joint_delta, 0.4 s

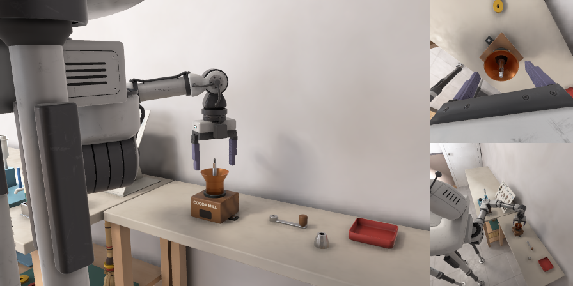R joints -79 97 80 111 -99 -97 74, 661 176 152, 0 1 -100, 95 -30 0, 98. Torso joints 598. Base. Camera -24 -544 425, 67 71 -21, 72 -69 -1

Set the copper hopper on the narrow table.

R498480528511528519495500 B500500500
